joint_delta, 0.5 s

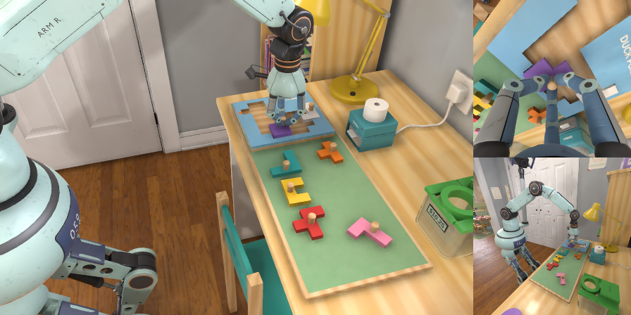R joints -20 46 76 -5 50 -5, 541 203 58, -1 0 -100, 89 46 -1, 7, tips 0 -12 145, 11 6 145, -10 5 145. Torso joints 202. Base. Camera 324 -545 641, 9 73 -68, 99 -16 -4

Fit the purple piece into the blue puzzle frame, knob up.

R501506502500492499493t500514492i482490488m518491488 B500500500
